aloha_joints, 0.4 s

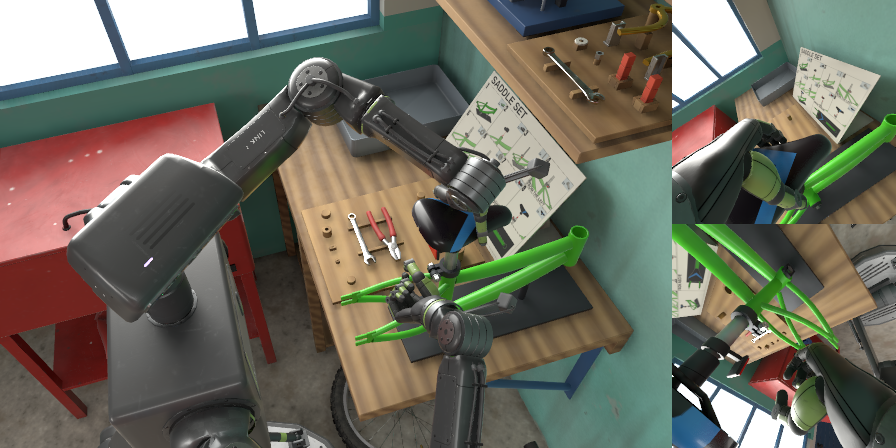R joints 52 22 -50 106 92 -69 148, 400 105 1064, -15 98 10, -5 9 -99, 8, tips 17 31 106, 18 63 108, 7 43 74, -10 40 66, -22 39 59. L joints 122 14 -114 83 94 -102 147, 542 130 1124, 20 -6 -98, -10 -99 4, 79, tips 15 3 125, 21 -89 125, 4 -92 126, -13 -95 122, -28 -109 99. Torso joints 439. Base. Camera 153 -462 1898, 14 64 -75, 96 -28 -5
[2.128, 0.249, -1.998, 1.444, 1.640, -1.787, 2.558, 0.82, 0.015, 0.003, 0.125, 0.021, -0.089, 0.125, 0.004, -0.092, 0.126, -0.013, -0.095, 0.122, -0.028, -0.109, 0.099, 0.900, 0.391, -0.875, 1.858, 1.602, -1.200, 2.579, 0.08, 0.017, 0.031, 0.106, 0.018, 0.063, 0.108, 0.007, 0.043, 0.074, -0.010, 0.040, 0.066, -0.022, 0.039, 0.059, 0.439, 0.000, 0.000, 0.000]

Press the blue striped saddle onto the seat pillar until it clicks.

[2.127, 0.249, -1.998, 1.444, 1.641, -1.787, 2.558, 1.00, 0.014, 0.028, 0.114, 0.021, -0.121, 0.115, 0.004, -0.122, 0.116, -0.012, -0.119, 0.114, -0.030, -0.124, 0.084, 0.900, 0.392, -0.875, 1.859, 1.602, -1.200, 2.579, 0.08, 0.017, 0.031, 0.107, 0.018, 0.063, 0.108, 0.007, 0.043, 0.075, -0.010, 0.040, 0.066, -0.021, 0.040, 0.059, 0.439, 0.000, 0.000, 0.000]
